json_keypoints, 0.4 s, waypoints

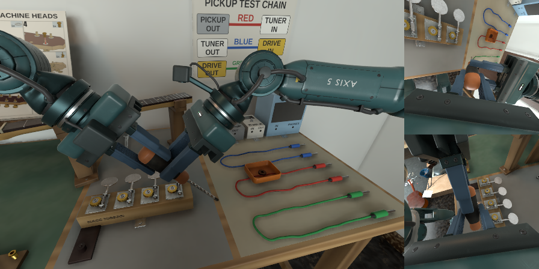R 369 -16 174, 0 71 -71, 100 0 0, 32. L 366 2 191, -1 -66 -75, -1 -75 66, 28. Base. Camera 118 -20 375, 85 -19 -49, -22 -97 0
{"right": {"points": [368.8, -101.2, 259.1, 342.5, -16.3, 174.3, 394.9, -16.3, 174.3]}, "left": {"points": [366.7, 82.3, 281.1, 365.7, -15.6, 207.6, 366.4, 20.6, 175.4]}, "base": [0.0, 0.0, 0.000]}

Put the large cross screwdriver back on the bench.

{"right": {"points": [368.6, -101.1, 259.1, 357.9, -16.1, 174.4, 379.0, -16.1, 174.4]}, "left": {"points": [365.7, 81.3, 281.1, 365.5, -25.6, 215.5, 366.0, 28.5, 167.4]}}
